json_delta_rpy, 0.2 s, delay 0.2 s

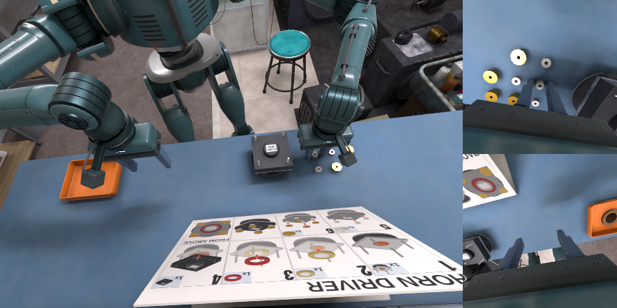R 426 -189 164, 0 -1 -100, -36 -93 1, 68. L 519 200 16, 0 0 -100, -35 -94 0, 27. Base. Camera 705 -56 587, -45 8 -89, 41 90 -13

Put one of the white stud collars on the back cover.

{"left": {"position": {"x": -0.3, "y": -0.1, "z": -0.1}, "grip": 0.08}}
